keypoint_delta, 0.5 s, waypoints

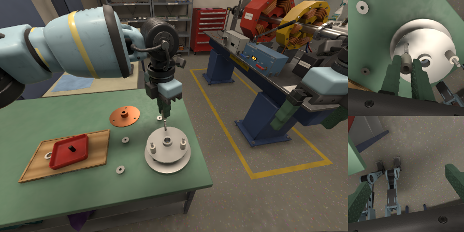R 292 218 197, 0 100 -1, 100 0 3, 110. L -32 287 310, 0 100 0, 62 0 -78, 16. Base. Camera 449, 0 70 71, 100 0 0

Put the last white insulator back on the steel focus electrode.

R500500500 L500519500491501512511501488 B500500500
